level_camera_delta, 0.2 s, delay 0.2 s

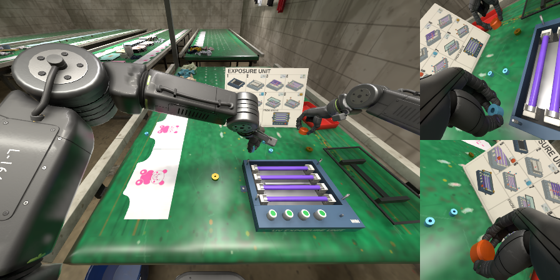R 379 347 448, 1 100 1, -47 -1 88, 25, tips 13 19 104, 20 57 105, 5 56 105, -8 34 48, -18 34 43. L 143 339 335, 0 100 0, -64 0 -77, 10, tips 13 -27 104, 20 -48 105, 5 -49 105, -9 -36 47, -18 -35 42. Base. Head 0 42. Camera 471, 0 67 74, 100 0 0

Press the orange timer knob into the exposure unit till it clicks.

R498501375499472500485t501515497i499494498m500493497r499501499l500500500 L500500500500500500490t503486496i498508497m500506498r500500500l500500500 B500500500 E499500
